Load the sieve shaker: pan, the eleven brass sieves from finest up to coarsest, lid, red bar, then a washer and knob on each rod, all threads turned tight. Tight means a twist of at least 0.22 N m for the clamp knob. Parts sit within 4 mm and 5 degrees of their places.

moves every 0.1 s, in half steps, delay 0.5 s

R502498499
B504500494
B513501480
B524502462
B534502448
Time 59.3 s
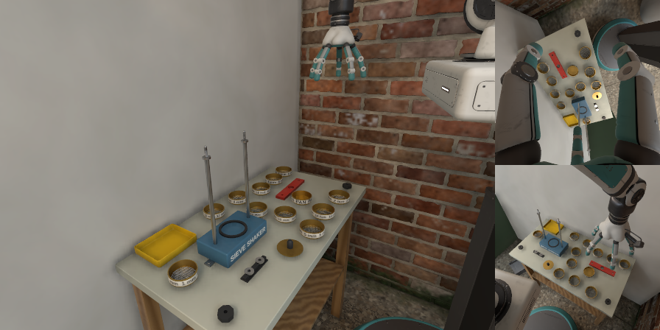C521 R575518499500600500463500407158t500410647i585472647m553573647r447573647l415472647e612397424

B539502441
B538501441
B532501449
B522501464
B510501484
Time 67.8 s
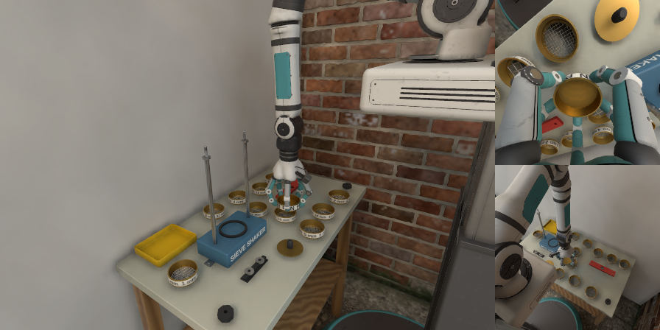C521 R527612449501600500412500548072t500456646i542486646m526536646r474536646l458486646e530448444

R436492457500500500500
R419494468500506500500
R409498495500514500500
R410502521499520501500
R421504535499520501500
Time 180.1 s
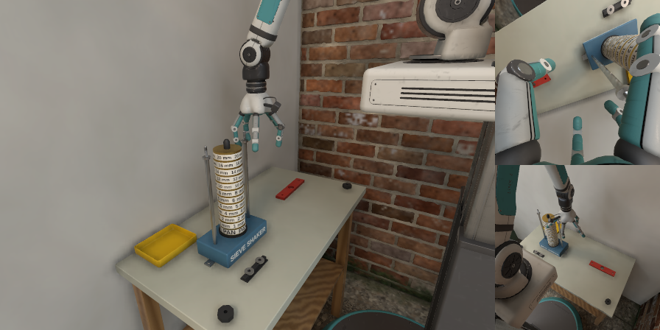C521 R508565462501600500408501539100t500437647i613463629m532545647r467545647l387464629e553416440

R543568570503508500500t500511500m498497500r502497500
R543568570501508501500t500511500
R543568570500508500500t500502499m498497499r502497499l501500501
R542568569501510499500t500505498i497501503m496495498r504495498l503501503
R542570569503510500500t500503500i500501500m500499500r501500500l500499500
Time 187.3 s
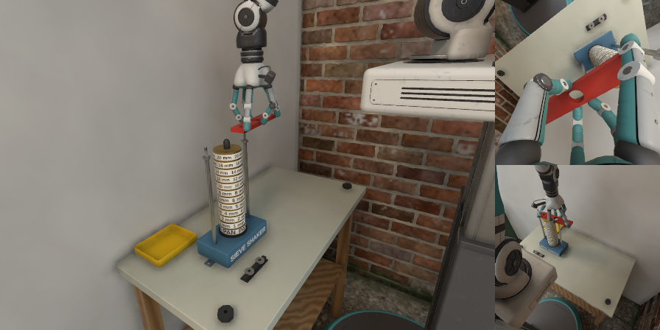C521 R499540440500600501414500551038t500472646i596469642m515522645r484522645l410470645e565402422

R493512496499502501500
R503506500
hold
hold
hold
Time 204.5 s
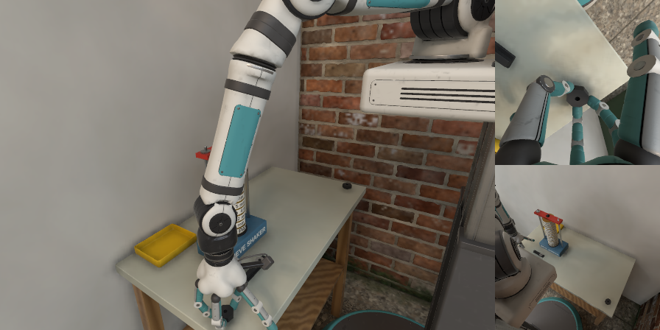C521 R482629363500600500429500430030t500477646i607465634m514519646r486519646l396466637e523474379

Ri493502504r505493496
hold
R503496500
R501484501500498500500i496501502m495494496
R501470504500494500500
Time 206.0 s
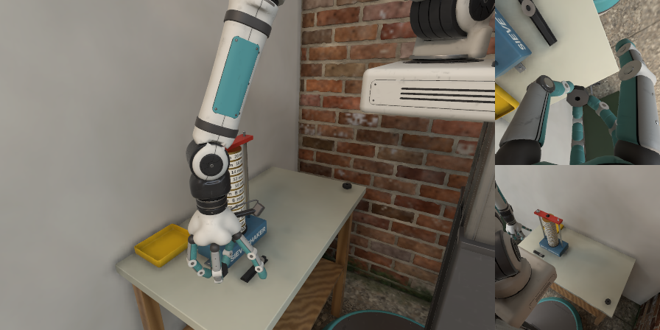C521 R480601370500600500456500410030t500477646i590471645m514519646r487518646l404468643e527448385

R493424530501460499500
R492424531503460500500
R493426533500462500500
R493426535500462500500
R493426538500462500500
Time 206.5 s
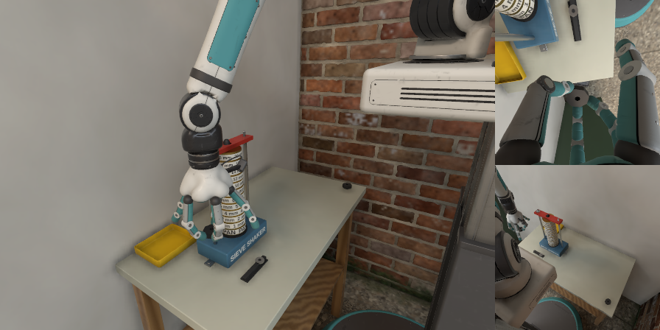C521 R477581378500600499490499400030t500477646i590471645m514519646r486518646l404468643e532433392

R495426540500460500500
R495426542500460500500
R495428548500462500500
R496434552500462500500
R496444558501460499500
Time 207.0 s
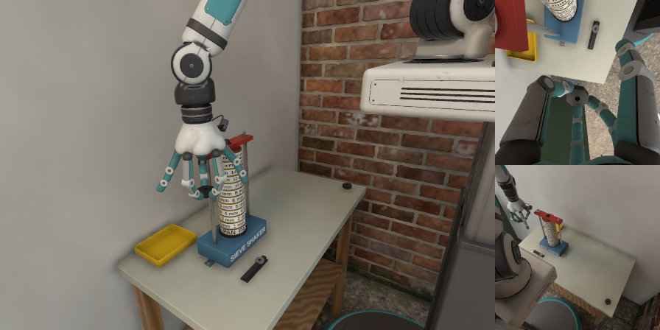C521 R474561387500600500526500404030t500477646i590471645m514519646r486518646l404468643e540421399

R498458562501462499500
R499474564500464500500
R502490555500470500500
R500502542501476501500
R502512524501486501500
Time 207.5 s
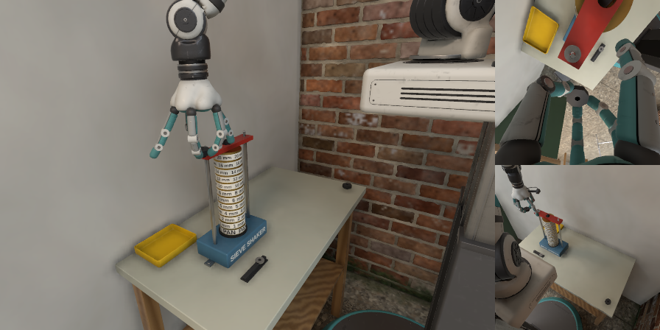C521 R472544400500600500559500420030t500477646i590471645m514519646r486518646l404468643e548413406

R503514511500488500500
R503510503500456500500
R503502500500422500500
R503498500501436501500
R504498501501472501500
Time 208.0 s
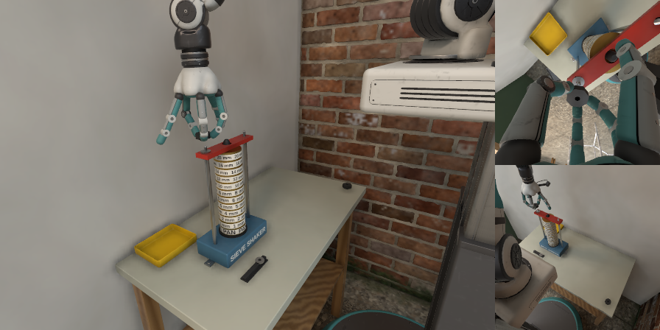C521 R472542413500600500577500437030t500477646i590471645m514519646r486518646l404468643e549412412

hold
hold
hold
R503498500
R504502499
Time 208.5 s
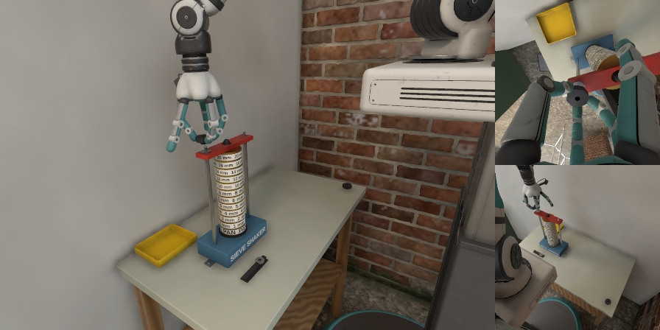C521 R472544413500600500597500474030t500477646i590471645m514519646r486518646l404468643e548413412

R506506500
R504508501
R503508500
R503508500
R503508500
R503508500t500510495i499501500m494492496r507491495
Rt500508497m495494497r506493496
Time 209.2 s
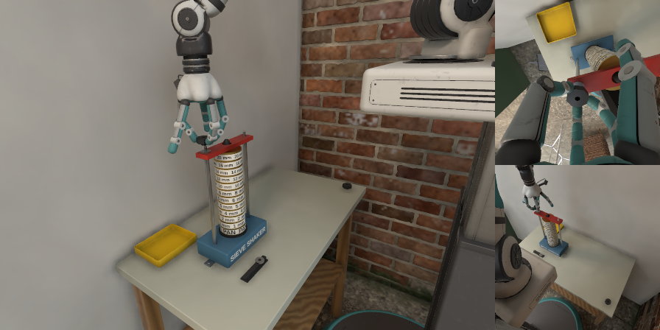C521 R472545413500600501597500474030t500477646i590471645m514519646r486518646l404468643e547413412

Rt500509496m494493496r506492495
Rt500510495m493492495r507491494
Rt500512494m493491495r507490494
R503500500499504501500
R503500500499540501500t500511494m493492495
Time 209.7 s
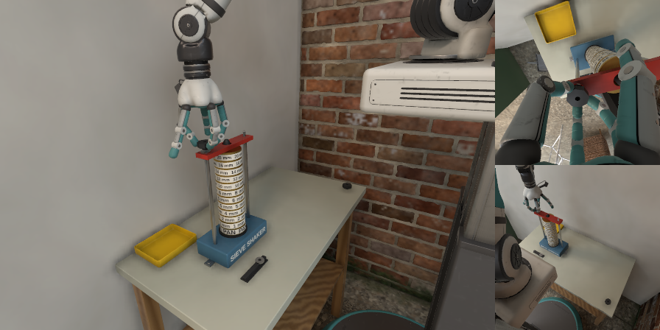C521 R472547413500600501597500474030t500477646i589471645m514519646r487519646l404468643e546414412

R503500500500582500500t500510495r506491495
R503500500500604500500
R503500500500608500500t500511495
R503500500500608500500r506490495
R503500500500608500500
R503500500500608500500
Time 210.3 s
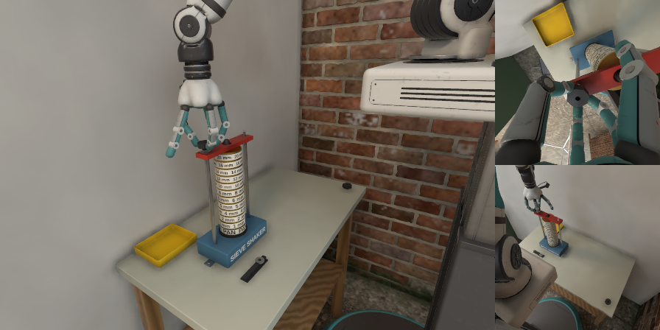C521 R472548413500600500585500447030t500477646i589472645m515518646r487519646l404468643e546414412

R503500500499608501500
R503500500499608501500
R503500500500608500500
R504500499500608500500
R504500499500608500500m492494496r506491495
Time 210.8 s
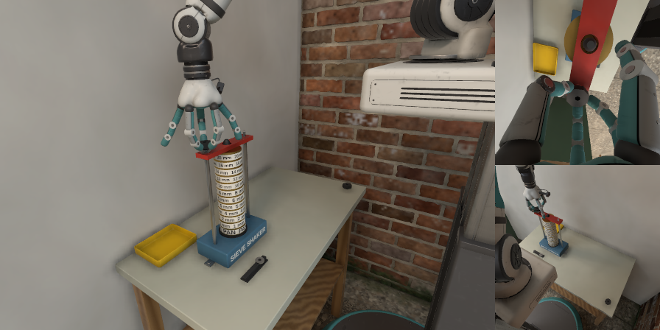C521 R472548413500600500502500400030t500476646i589472645m515518646r487518646l404468643e546415412

R504500499500608500500
R504500499500608500500
R504500499499608501500
R503500500499608501500m495493497
R503500500500608500500
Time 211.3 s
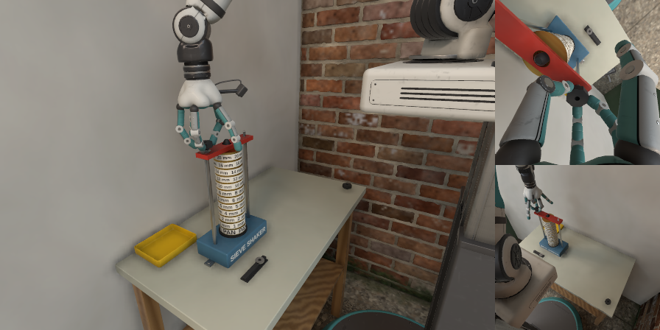C521 R472548413500600501417500444030t500476646i589472645m514518646r486518646l404468643e546414412

R504500499500608500500
R504500499500608500500
R504500499499608501500
R503500497499608501500t500509496m495493496r507492495
R501500499500608500500
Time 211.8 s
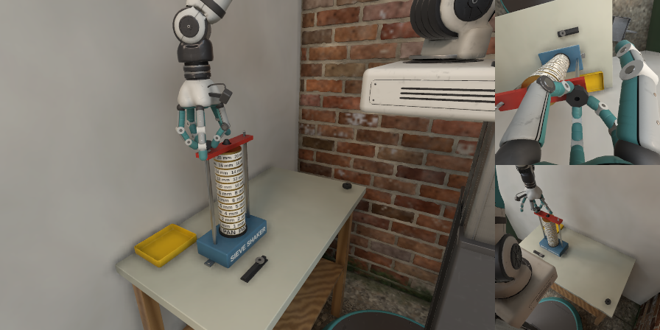C521 R472548413500600501408500539030t500477646i589472645m513519646r486518646l404468643e546415412

R501500499500608500500t500508496
R501500499500608500500
R501500499499608501500t500509496m494493496r507491495
R501500499499608501500
R503500500500608500500r507490495l496499497
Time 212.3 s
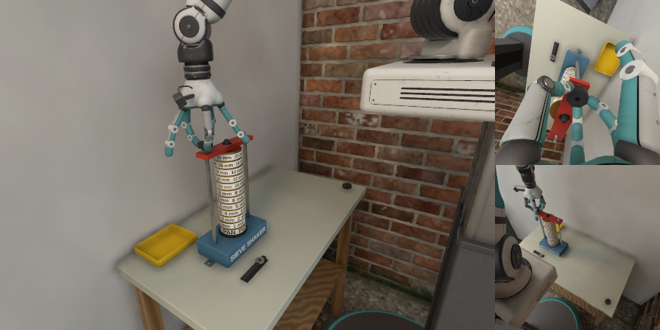C521 R472548413500600500482500598030t500477646i589472645m514519646r486519646l404468643e546415412

R503500500500608500500t500504498m497496498r503495498l498500499
R501500499500608500500t500500499m499500500r499500500l499500500
R503500500500560500500t500499500m500501500
R503500500500476500500t500499500r499501500
R503498500500416500500t500499500m500501500
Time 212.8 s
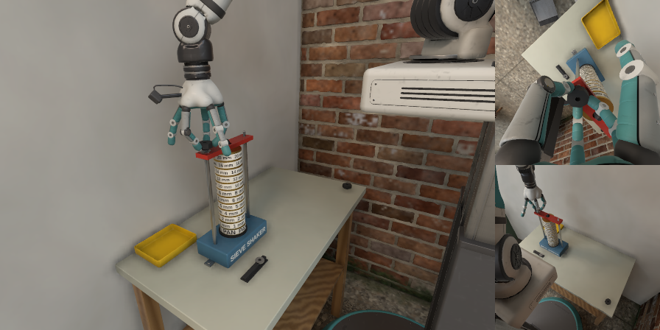C521 R472548413500600500573500569031t500477646i589472645m514520646r487519646l404468642e546415412

R503498500499394501500t500498500i503499499r499502500l498499499
R503496500499392501500t500497500m502501499r499502499
R504496501499392501500m502501499
R503496500500392500500t500499500
R503498500500392500500t500499500i509497495r500501500l494498495
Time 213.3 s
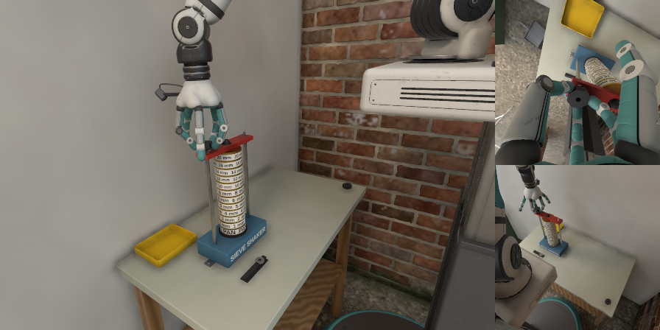C521 R472548413501600500584499555035t500475646i589472645m515522647r484521647l403468642e546415412

R503498500500392500500i512496492r500500501l494498496
R504498501500392500500i513496492m500500501r500500501
R504496501500392500500t500499501i511496492l490497492
R503496500500392500500i509497493l493498495
R503498500500392500500i506498494
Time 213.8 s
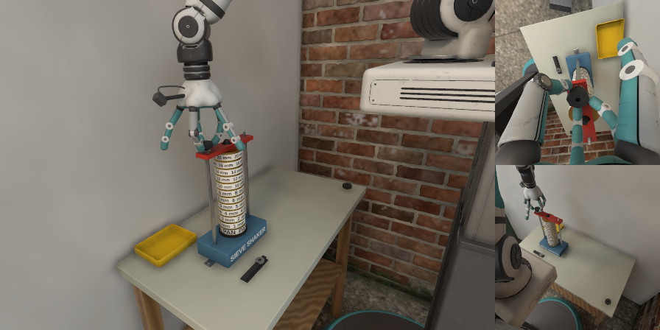C521 R472548413500600500499500600040t500473646i593470643m517523646r484523646l402468641e546415412

R503498500500392500500i505498496r499500500l492498493
R504498501500392500500l495499495
R504496501500394500500l495498495
R503496500500394500500l497499497
R501498501500392500500
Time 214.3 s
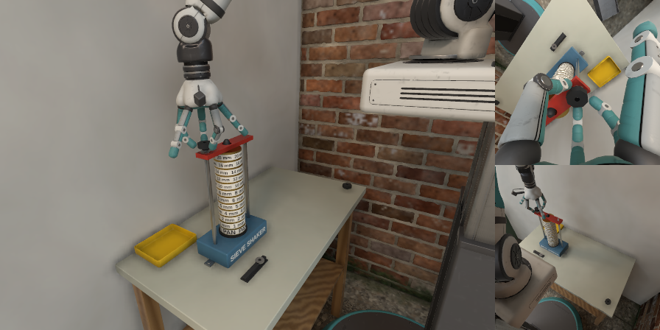C521 R472548413500600500416500554041t500471647i610465632m517523647r484523647l394465635e546415412

R501498501500392500500
R503498500500392500500
R503496500500392500500
R504496501500392500500
R504496501500392500500
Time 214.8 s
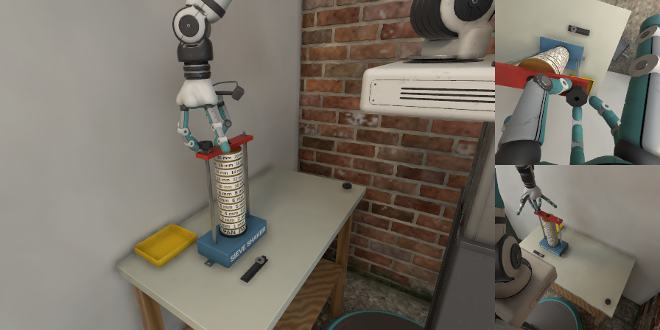C521 R472547413500600500409500459041t500471647i613463629m517523647r483523647l388463629e546414412

R503498500500392500500
R503498500500394500500
R503498500500394500500
R504496501500392500500
R504496501500392500500t500503500m498497500r502498500
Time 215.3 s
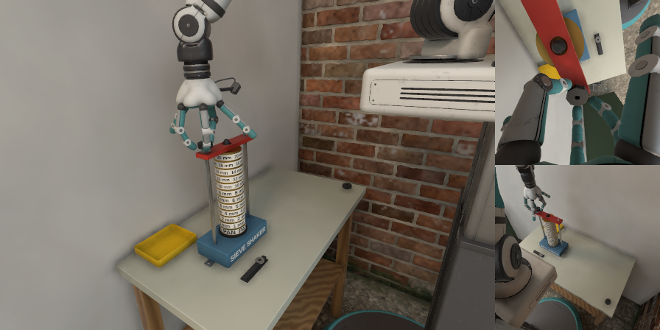C521 R472547413500600500485500401041t500471647i613463629m517523647r483523647l388463629e546414412

R503498500500392500500t500505500m497495500r503496500
R503498500500402500500t500505500r503496500
R503498500500440500500t500503499m498497499r502498499
Rt500507496i497501503m496494496r504496497l504501503
Rt500509495i494502505m495493495r505495496l506502505
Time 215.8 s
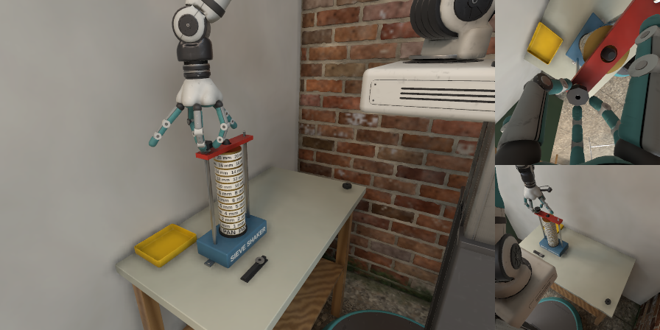C521 R472547413500600500575500433041t500472647i613463629m517523647r483523647l388463629e547414412

Rt500508496i494502505m496494496l506502505
R503496500499510501500t500510495i494502505m494491495r506493496l506502505
R503496500499548501500t500513493i494502505m493490494r507491495l506502505
R504496501500588500500t500514493i494502505m492489494l506502504
R504496501500606500500t500515492i494502504m490489493r507490494l506502504
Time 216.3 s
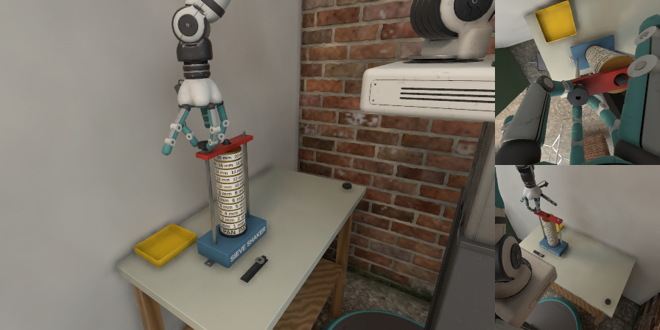C521 R472547413500600500597500474032t500476646i610464631m514520646r486519646l391464632e546414412

R503496500500608500500i495502504l506502504
R504496499500608500500l507502504
R504496499500608500500i496501502l507502504
R504496499500608500500i500499500l507502504
R504496499500608500500
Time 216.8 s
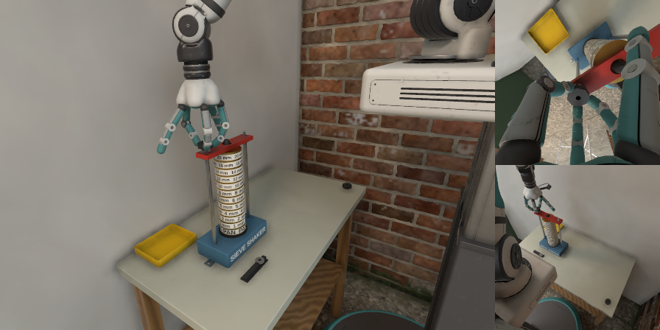C521 R472547413500600500570500428030t500477646i601467639m515519646r487519645l399467638e546414412

R504496499500608500500i504499497l504502502
R504496499500608500500
R504496499500608500500
R504496499500606500500
R503496497500606500500
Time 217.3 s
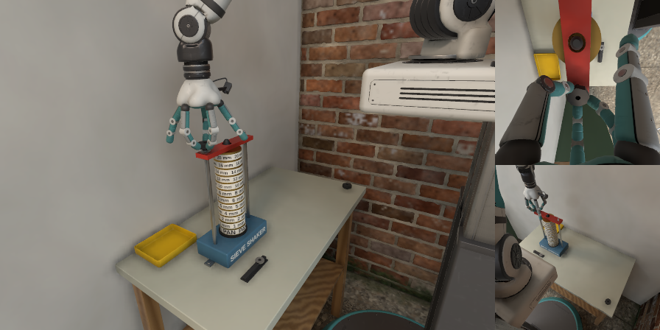C521 R472547413500600500478500402030t500477646i597468642m514519646r486518645l408470644e546414412

R503496497499608501500
R503496497499608501500
R503496497500608500500
R503496497500608500500
R503496497500608500500
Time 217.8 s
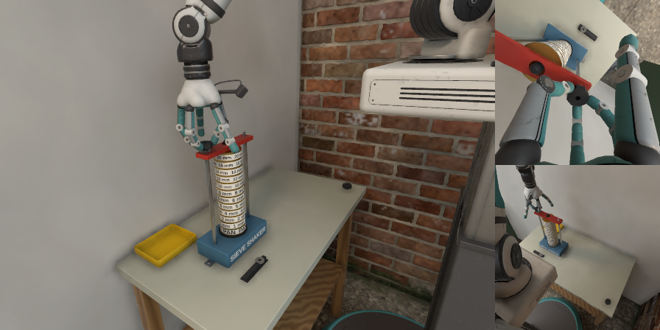C521 R472547413500600501406501465030t500477646i595469643m514519646r486518645l411471645e546414412

R501496499499608501500
R501496499499608501500
R501496499500608500500
R501496499500608500500
R501496499501608501500
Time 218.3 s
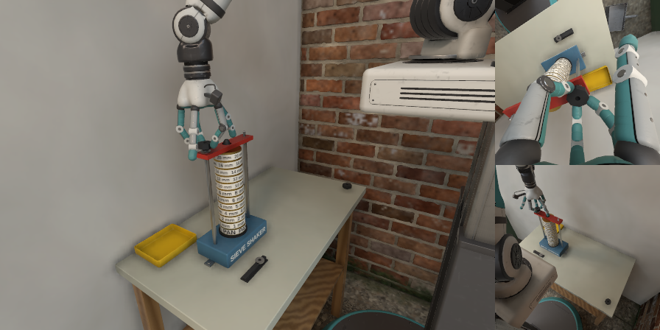C521 R472548413501600500419500559030t500477645i595469643m513519646r485519645l411471645e546414412

R501496499501608501500
R501496499500608500500
R500496500499608501500
R500496500500608503500t500512494m492490494r507491495
R503496500501608501500t500505498i502499499m497496498r503496498
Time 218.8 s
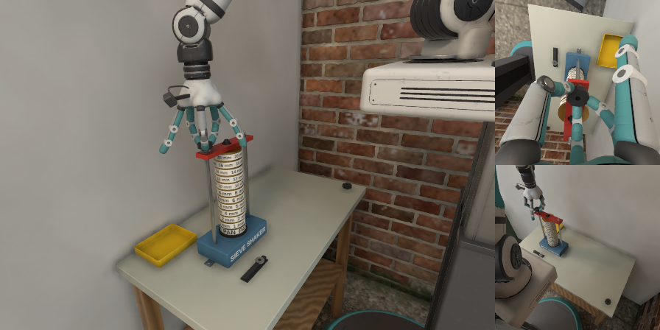C521 R472548413501600500506500600030t500478645i595469643m514519646r486519645l411471645e546414412

R503496500500606500500t500499500i501500500m500501500r500501500
R501496501500546500500
R503496500500460500500m500501500r499500500
R503496500500406500500t500499500r499500500
R504498501500392500500t500498500i504498497m501501500r499502500l496499498
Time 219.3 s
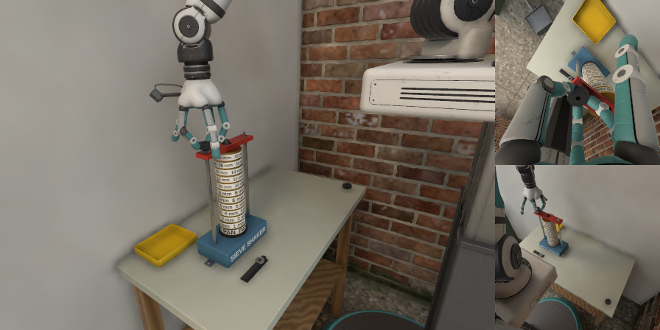C521 R472548413500600500587500549031t500477646i595469643m515520646r486519645l411471645e546414412

R504498501500392500500t500497500
R503498500499392501500m501500499
R503498500500392500500t500499500i506498496l496498498
R504498501500392500500t500499500i512496492m501500500l490496494
R503498500500392500500l490496494
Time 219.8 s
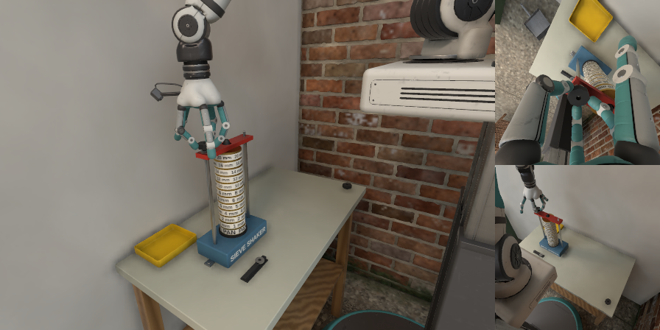C521 R472547413500600500568499573036t500475646i594470644m515522647r484521646l410471645e546414412

R503498500500392500500i506498495l489496493
R503498500500392500500i508498493m500501500r500501500l490497493
R504498501500392500500t500499500i507498494l492497493
R504498501500392500500
R503498500500394500500t500499501i504499497l497499497
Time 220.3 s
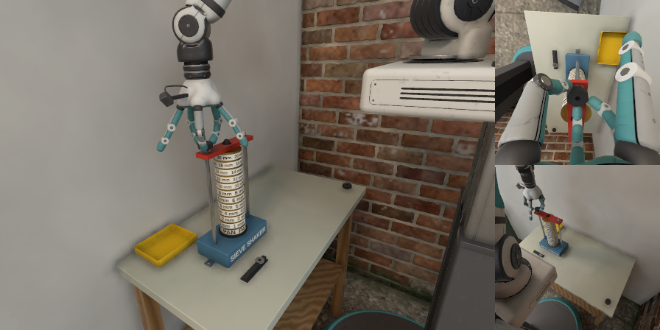C521 R472547413500600500476500597039t500472646i603466638m517523646r483523646l400468639e546414412

R503498500500394500500i502499498l497499497
R503498500500392500500
R503498500500392500500
R501498501500392500500i503499497
R504498501500392500500
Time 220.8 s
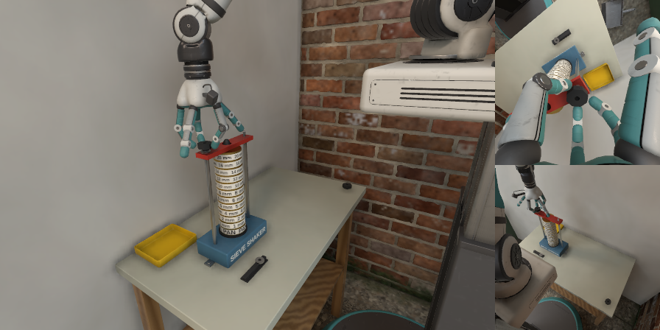C521 R472547413500600500405500533041t500471646i611464630m517523646r483523646l390464631e546414412

R504496501500392500500i504499496
R503496500500392500500
R503498500500392500500
R503498500500394500500
R503498500500394500500
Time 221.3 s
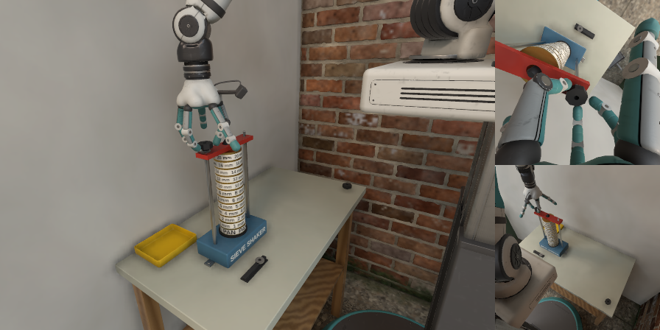C521 R472547413500600500421500438041t500471647i611464631m517523646r483523646l388463629e546414412

R503498500500392500500
R504498501500392500500
R504498501499392501500
R504498501499392501500t500503500i502499498m499498501r501498501
R503498500500392500500t500505500m498497501r502497501
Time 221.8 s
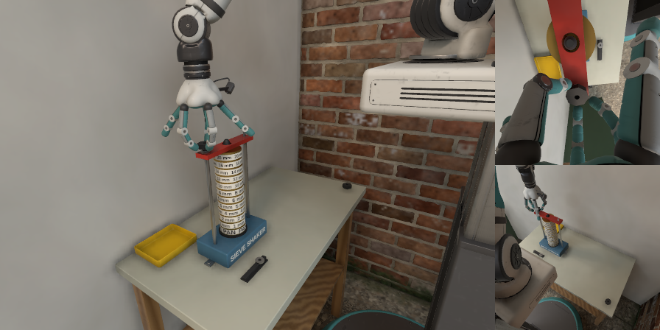C521 R472547413500600500508500400041t500471647i611464631m517523646r483523646l388463629e546414412

R503498500501410501500t500505500m498496500r502496500
R503498500500450500500t500502499m499498499r501498499
R504496501500484500500t500506497i500500499m496495497r503495497l502501502
Rt500511495i497501503m494492496r506492496l504502504
Ri494502505l506502505
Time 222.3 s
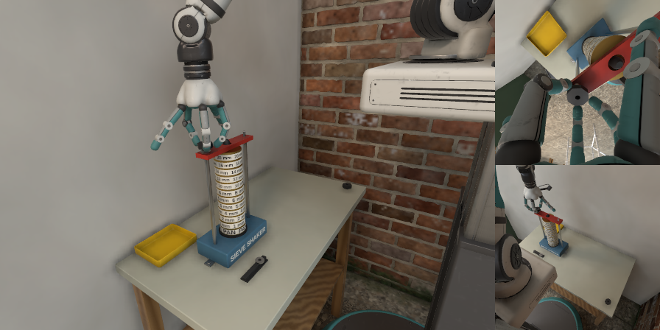C521 R472547413500600500588499453038t500473647i611464631m516522647r484522647l388463629e546414412

R503496500t500512495i494502505m495492496r506492496l506502505
Ri494502505r506493496l506502505
Rt500511495i494502505l506502505
Rt500510495m495493496l506502504
Rt500509495r505494496l506502504
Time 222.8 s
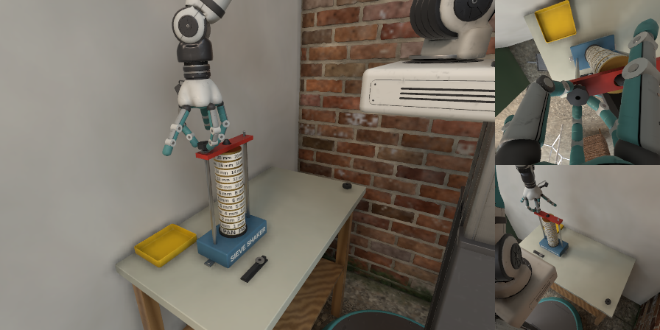C521 R472547413500600500597500474031t500476646i608465634m514520646r486519646l391465632e546414412

R503494500l507502504
Rm496493497l507502504
R503496500499502501500t500511495m495492496r506493496l507502504
R503496500499536501500t500512494m494492495r506492495l506502503
R503496500500578500500m493491495l505502503
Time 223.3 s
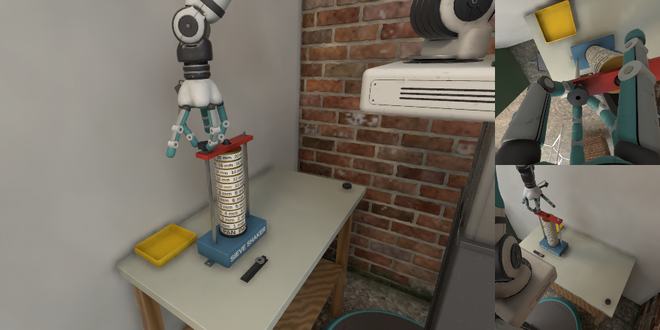C521 R472547413500600500596500474031t500477646i600467640m514520646r486519646l400468639e546414412

R503496500500602500500r506491495
R503494500500606500500t500513493r506491495
R503494500500608500500t500514493m491491494
R504496499500608500500
R504496499500608500500
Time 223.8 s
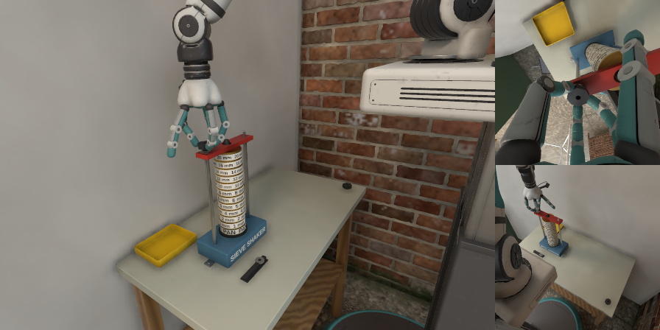C521 R472547413500600500586500448031t500477646i600467640m515519646r487519645l409470644e546414412

R504496499500608500500m491492495
R504496499500608500500
R504496499500608500500
R504496499500608500500
R503496497500608500500
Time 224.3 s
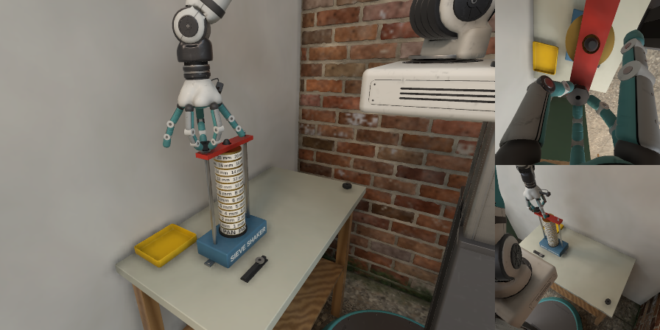C521 R472548413500600500504500400030t500476646i600467640m515519646r486518645l411471645e546414412

R503496497500608500500t500513493m493492495
R503496497500608500500
R503496497500608500500
R503496497499608501500
R503496497499608501500
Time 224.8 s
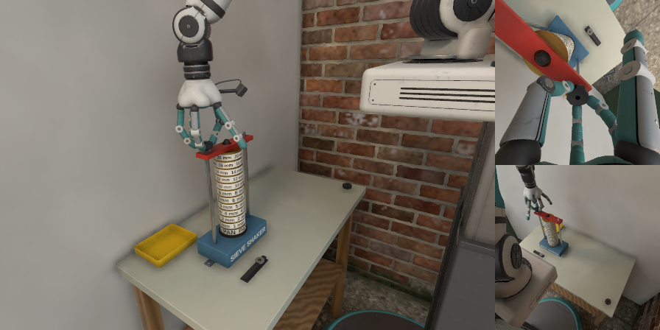C521 R472548413500600500418500442030t500476646i600467640m513519646r486518645l411471645e546414412

R503496497500608500500
R503496497500608500500
R503496497500608500500t500513493m494491495r509490494
R501496499500608500500
R501496499500608500500t500514493m493490494
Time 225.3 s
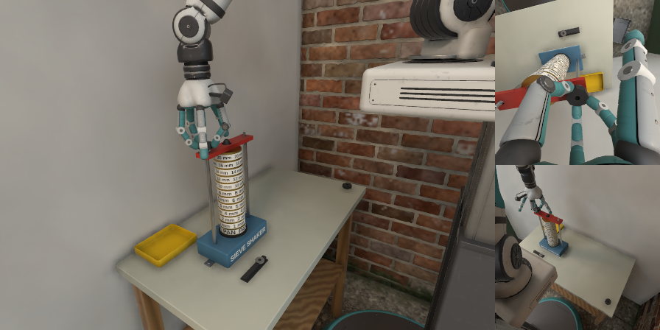C521 R472548413500600500407500537031t500477646i600467640m513519646r485519646l411471645e546414412

R501496499499608501500m492490494r509489493
R501496499500608503500
R501496499501608501500
R501496499500608500500
R501496499499608501500t500512494r508488494
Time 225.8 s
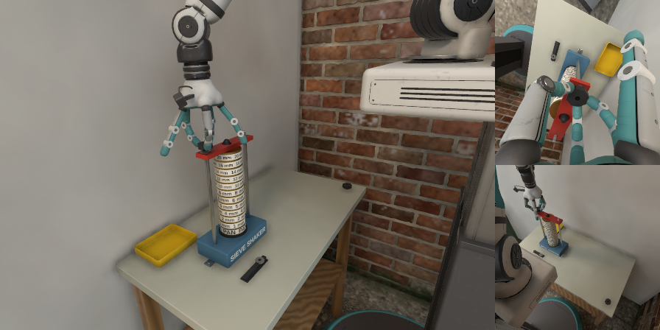C521 R472548413501600500480500598031t500478645i600467640m514519646r486519646l411471645e546415412

R503496500499608501500t500506497m495495497r504494497
R503496500500608500500t500499500m499500500r500499500
R503496500500568500500m500501500r499500500
R503496500500484500500r499501500
R503496500500418500500t500500499m500501500
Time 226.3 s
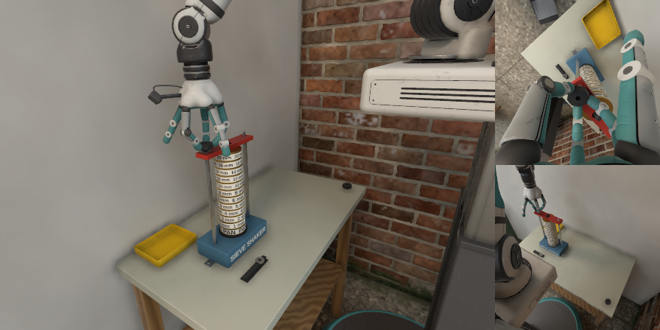C521 R472548413500600500572500570031t500478645i600467640m514520646r486520646l411471645e546415412

R503498500500394500500t500499499r500501499
R503498500499392501500t500498499m501501499r500502499
R503498500499392501500t500498500
R503498500500392500500m501500499
R504498501500392500500t500500501
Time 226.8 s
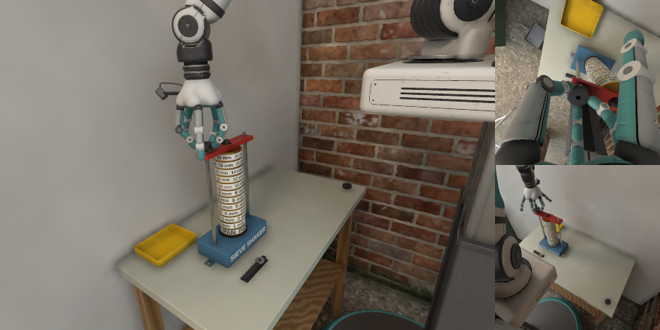C521 R472547413501600500585500553035t500476646i600467640m515522647r484521646l411471645e546415412

R504498501500392500500
R504498501500392500500t500499500i502499498l496499498
R503498500500392500500i507498494r500500501l487496492
R503498500500394500500t500498501i508498494r499500501l484495490
R503498500500394500500i509497493
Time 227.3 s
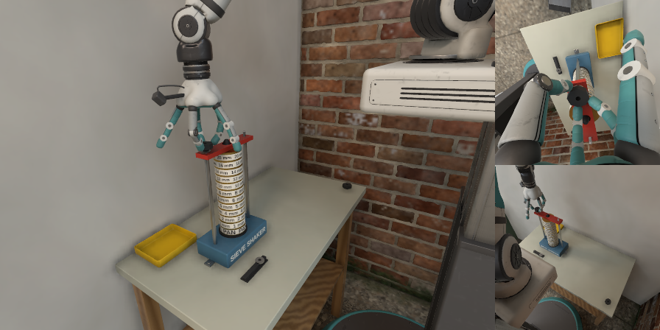C521 R472547413500600500501500600039t500474645i600467640m516523646r484523645l411471645e546415412

R503498500500392500500t500499501i507498494m500500501l490496493
R503498500500392500500t500499500l492497493
R503498500500392500500i503499497l494498495
R503498500500392500500l497499497
R504496501500392500500l496499496
